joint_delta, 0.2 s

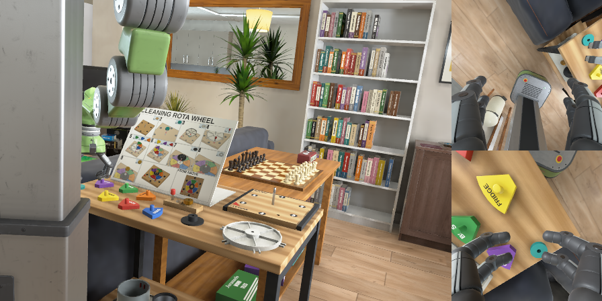R joints -25 21 33 37 144 112 56, 554 20 41, 0 1 -100, -37 93 1, 45, tips 18 -31 130, 18 31 130, -18 31 130, -18 -31 130. L joints 4 -43 93 67 111 158 -141, 405 216 193, 1 1 -100, 37 -93 -1, 126, tips 18 74 147, 18 -74 147, -18 -74 147, -18 74 147. Torso joints 756. Base. Camera -654 -289 422, 97 -10 -20, -9 -99 9

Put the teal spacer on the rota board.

R500502499499500500500501t500500500i500500500m500500500r500500500 L500500500499500500500500 B514522500
